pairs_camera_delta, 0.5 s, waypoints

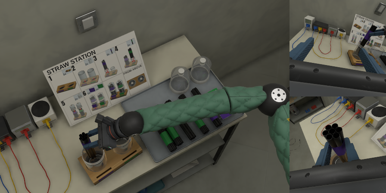R -215 166 1258, -82 34 46, -10 -87 48, 33. L -294 459 1080, -42 -73 54, 90 -43 12, 110. Base. Camera 1407, -2 -48 -88

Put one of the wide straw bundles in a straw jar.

R: position x=+2 y=+23 z=+40 rotation rx=+0.1 ry=+0.0 rz=+0.0 grip=-13 | L: position x=+0 y=+0 z=+0 rotation rx=+0.0 ry=-0.1 rz=+0.1 | base forward=+0 left=+0 turn_left=+0.0
